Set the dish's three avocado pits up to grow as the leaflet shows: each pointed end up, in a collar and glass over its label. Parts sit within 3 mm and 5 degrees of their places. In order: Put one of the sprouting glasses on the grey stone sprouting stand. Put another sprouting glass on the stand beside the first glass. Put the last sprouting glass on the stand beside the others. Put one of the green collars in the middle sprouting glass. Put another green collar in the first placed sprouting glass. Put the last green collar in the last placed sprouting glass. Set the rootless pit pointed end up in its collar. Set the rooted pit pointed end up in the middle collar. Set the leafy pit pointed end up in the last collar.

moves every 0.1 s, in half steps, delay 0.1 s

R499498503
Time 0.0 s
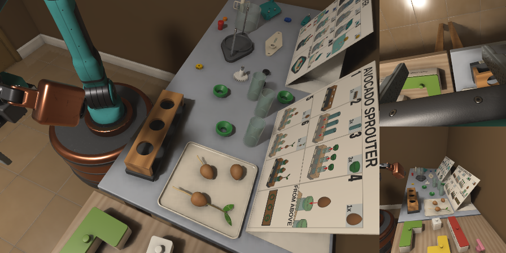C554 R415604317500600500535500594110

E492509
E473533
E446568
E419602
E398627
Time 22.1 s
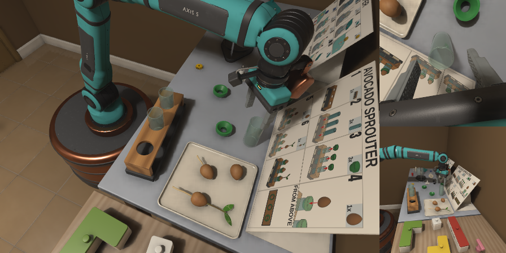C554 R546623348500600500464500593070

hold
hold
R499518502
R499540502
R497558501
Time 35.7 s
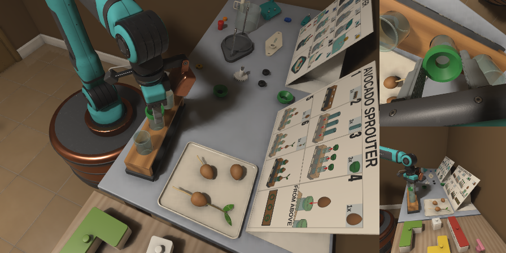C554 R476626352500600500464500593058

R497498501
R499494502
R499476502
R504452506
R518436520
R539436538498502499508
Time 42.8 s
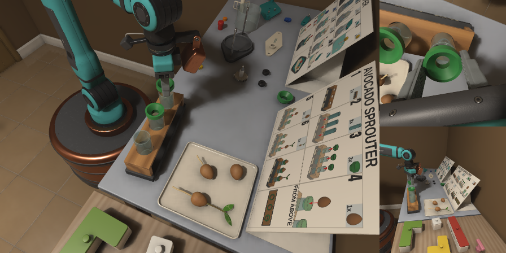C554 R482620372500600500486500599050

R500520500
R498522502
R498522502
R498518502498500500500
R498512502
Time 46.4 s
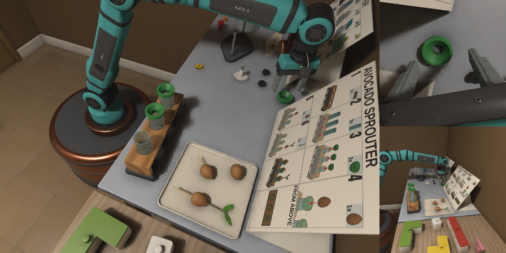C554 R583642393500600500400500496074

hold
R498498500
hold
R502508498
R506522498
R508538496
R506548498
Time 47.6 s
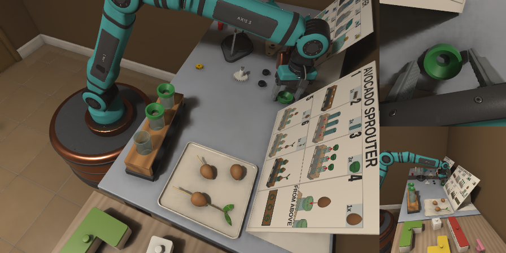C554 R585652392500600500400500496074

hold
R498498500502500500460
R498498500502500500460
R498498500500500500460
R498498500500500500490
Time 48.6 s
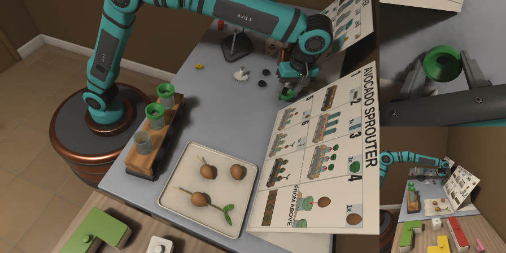C554 R585647392500600500400500496051

R498464500
hold
hold
hold
hold
R478480491
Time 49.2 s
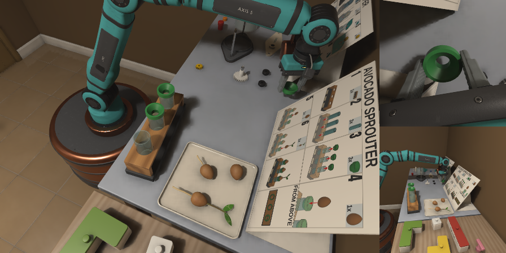C554 R585642392500600500400500496051

R455460478
R416438456500498500500
R384428439500496500500
R363432428500494500500
R352440422500494500500
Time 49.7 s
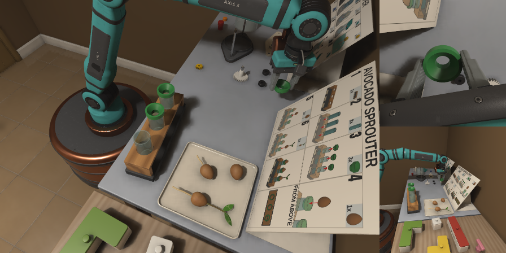C554 R572633385500600500400500495051

R346452421500492500500
R343460419500492502500
R342466419500490502500
R341468419498492502500
R342468419498490502500
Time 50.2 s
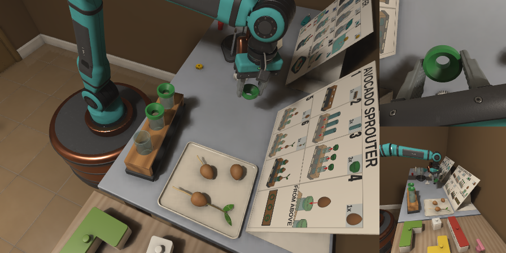C554 R541624369501600501401501489051

R341468418498492502500
R341468419500490502500
R342468418500492502500
R341470418500492502500
R342472418498492502500
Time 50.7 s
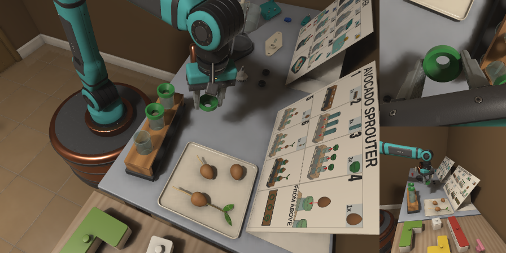C554 R509618352501600501402501483051

R340480418498492502500
R342488420498494502500
R356500427500496502500
R376512438
R414522456
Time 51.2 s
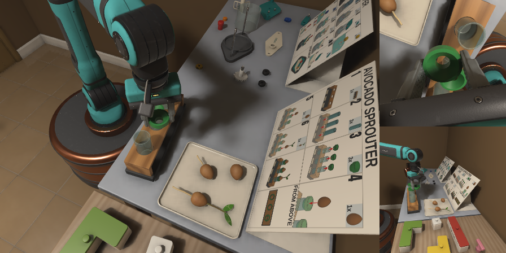C554 R478616336501600501402501478051

R448528474
R476524488
hold
hold
hold
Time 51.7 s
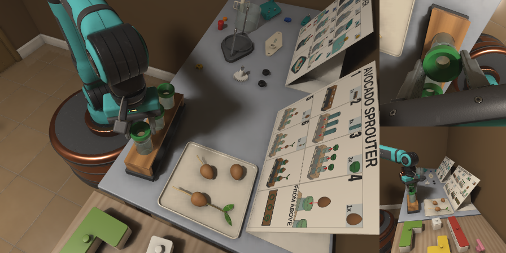C554 R470620331500600501402500478051

hold
hold
hold
R501496506
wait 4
R498504502498498500500
R496512501
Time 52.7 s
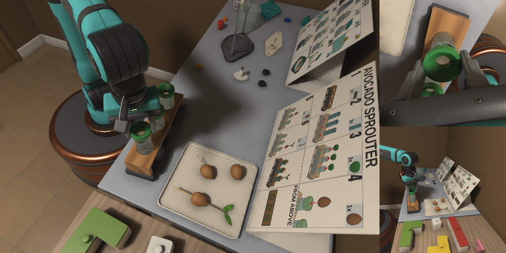C554 R470620332500600501402500478051

R496518501
R498520501
R498520501
R500520502
hold
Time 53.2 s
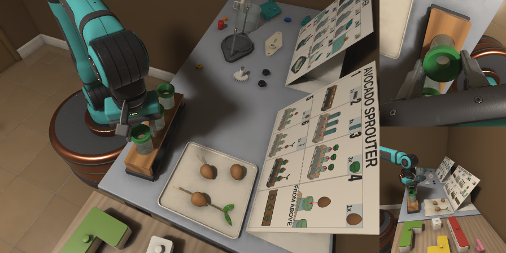C554 R469624332500600500403500477051

hold
hold
R498500501500500500515
hold
hold
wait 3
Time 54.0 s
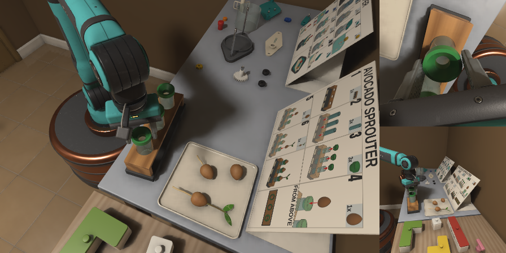C554 R469625332500600500403500477054

R499492504
R501472504
R506450501500502500500
R523436497498514500500
R543438492498528500494
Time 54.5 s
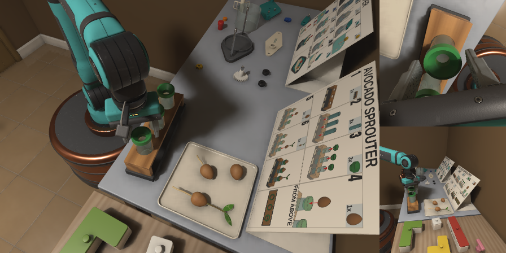C554 R470623332500600500403500477066

R560452488496550499500
R565468487496568499500
R564482489494582499500
R558492488494588500500
R551500490494590501500
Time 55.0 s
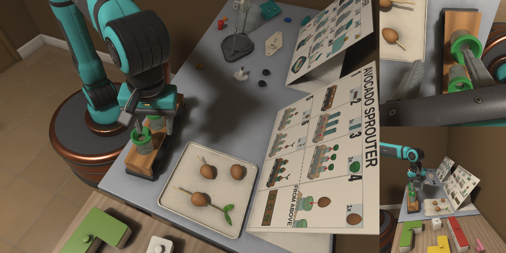C554 R480614329500600498401500512060

R549504490494590501500
R546510491494590502500
R545512491495590503500
R546516492497592502500
R546518493497592503500
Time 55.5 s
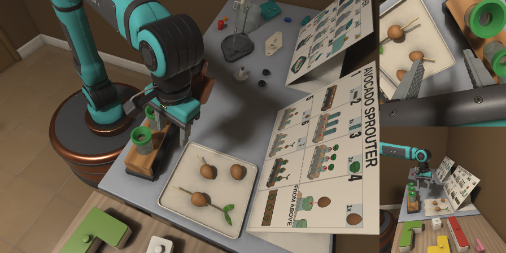C554 R491615327496600495427500568060

R544520494497592503500
R543520496497590505500
R542522495498590505500
R542524494498590506500
R541524495499590504500
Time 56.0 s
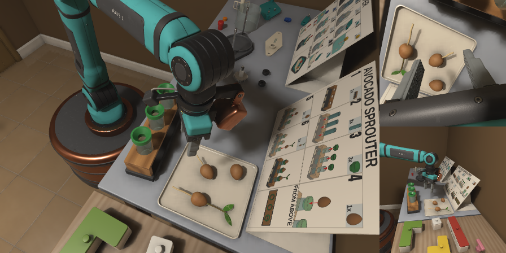C554 R500620325490600498483500599060

R542524496500590504500
R542524497500590504500
R542524497503590505500
R544524497504590505500
R545524496504590504500
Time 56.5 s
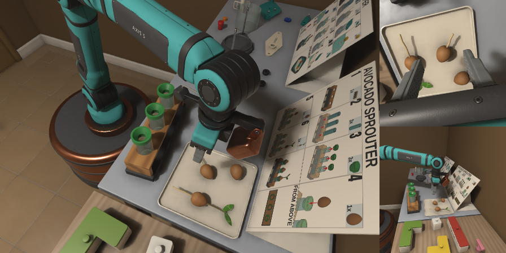C554 R509625323488599506545500589060

R545524496502590503500
R546526495503592503500
R547524496504592501500
R549528495506590502500
R557530493506586501500
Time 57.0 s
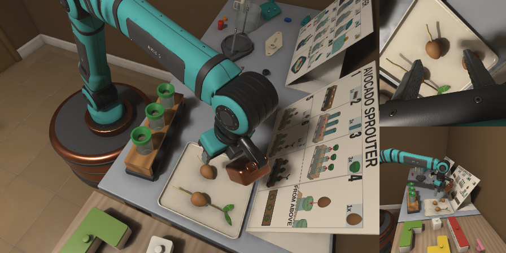C554 R517630322491599514586500550060

R564534493504578499500
R565536492502558500500
R559534492502536500500
R542522495
hold
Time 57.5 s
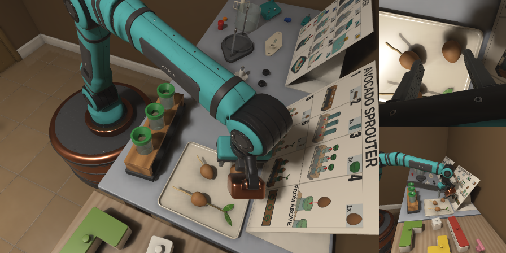C554 R530638320500598520600500497060

R506500502
hold
hold
R498518500500502500500
R498538500
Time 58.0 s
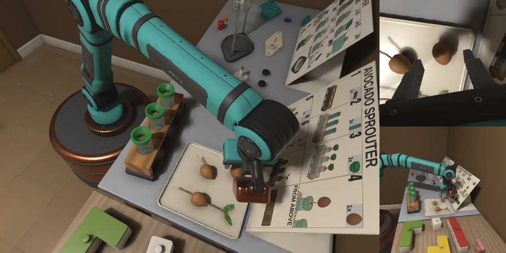C554 R533640319501598521600500494060

R496554500
R496556500
R496546500
R498534500
R498520500
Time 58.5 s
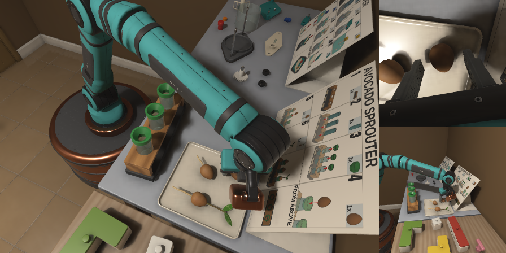C554 R533650319501598521600500493060

hold
hold
R498496502500502498460
R500496504500502498460
R500496504500500500460
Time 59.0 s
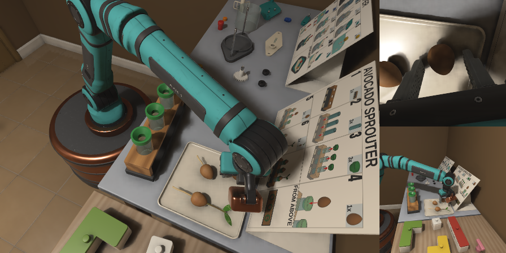C554 R533652319502598521600500493047

R500496502500500500464
R498494502
R498476502
R498454502
R498440502
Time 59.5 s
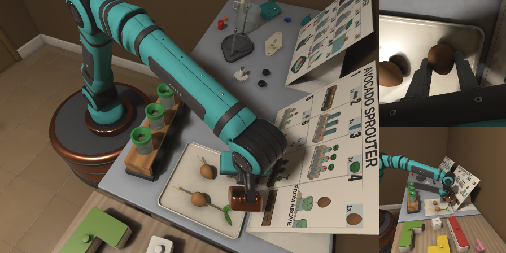C554 R533651319502598521600500493034

R498442502
R498458502
hold
hold
hold
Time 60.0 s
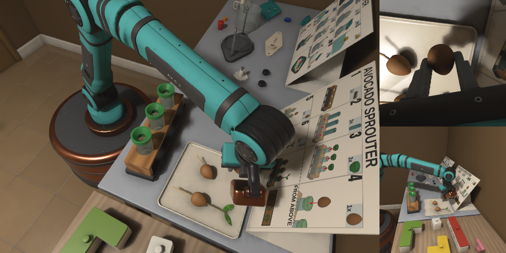C554 R533642319502598521600500493034

hold
R483484521494500500500
R467468538488500501500
R446450560466498502500
R431436569446498504500
R427432569426496505500
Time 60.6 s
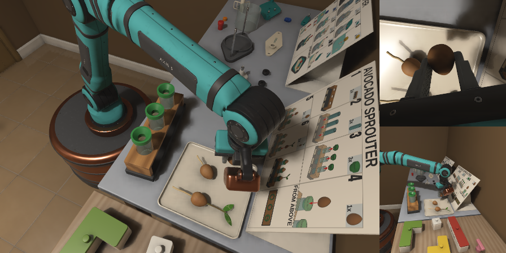C554 R527638324501599512600500493034

R426430565416496506500
R428430561410496504500
R429428562408496503500
R429426564408494503500
R431424565408494504500
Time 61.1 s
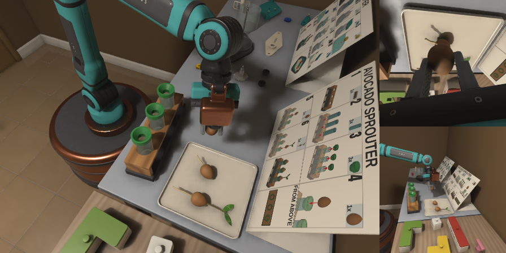C554 R514626336498592461600500495034

R431422567408494504500
R430424570408496501500
R428428574408496500500
R426436580410496500500
R424454587414496502500
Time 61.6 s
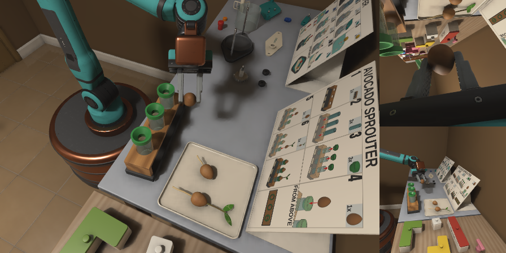C554 R498610351499545411600500499034

R419474593422496501500
R425504588442498500500
R436526574464498500500
R458542548
R478544524
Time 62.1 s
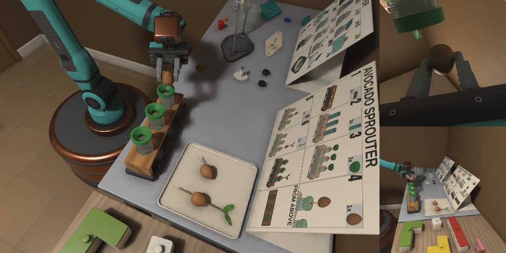C554 R484608368502502400600500502034

R490532506
hold
hold
hold
hold
hold
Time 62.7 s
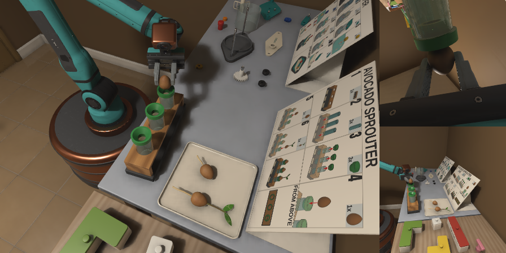C554 R482613370501501400600500501034

hold
hold
R498500500
hold
hold
R498498500
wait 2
R498508500
R498520500502500498500
R500526500
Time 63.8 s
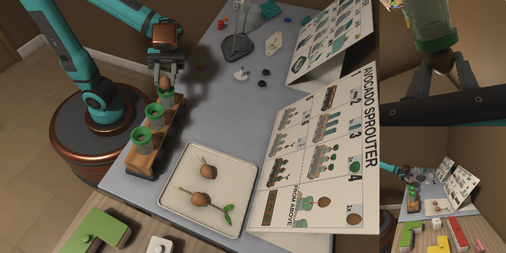C554 R482613369501501400600500501034

R500522500
hold
hold
hold
hold
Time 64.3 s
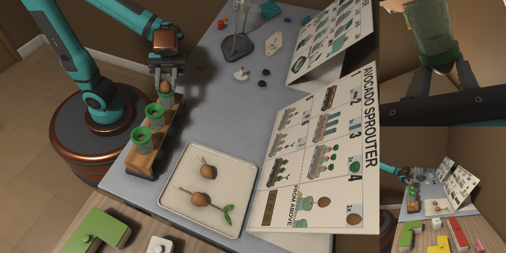C554 R482617369501502400600500501034

R498500502500500500524
hold
hold
R498498500
R498496510
R498492528
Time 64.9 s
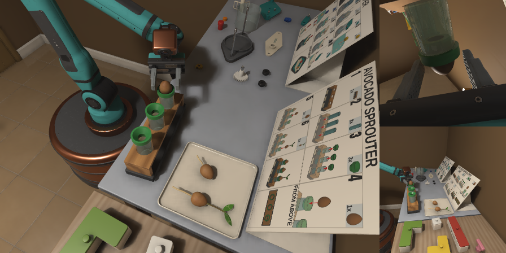C554 R482618369501502400600500501058

R498490544
R498488552
R498492544
R498494528
hold
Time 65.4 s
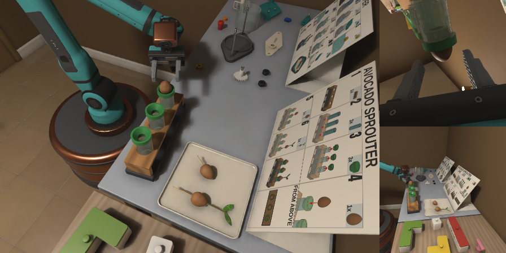C554 R482616377501502400600500501058

hold
hold
R504476490504500500503
R510452476510498500500
R522430454528492502500
R533424434546486502500
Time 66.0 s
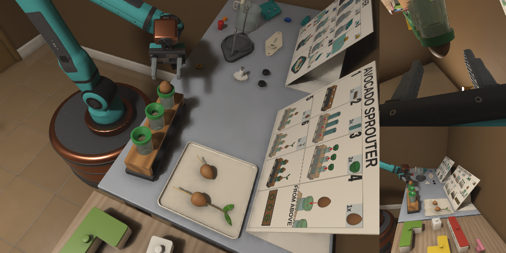C554 R483614377501504400600500501061

R541440421564478505500
R547462414574474507500
R549494413578472509500
R549518414577472510500
R547542420577472513500
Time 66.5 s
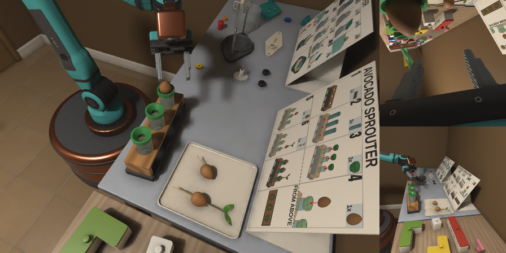C554 R491604362511544411599502514061

R544556422576474516500
R543566425578474519500
R539570428579474522500
R537572430580472526500
R536570430578472530500
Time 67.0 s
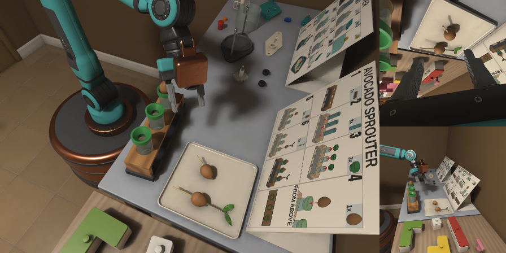C554 R499614347516582445595501530061

R534568432575472533500
R532566431572474535500
R531566426564476533500
R533566420554480531500
R533560427536486521500
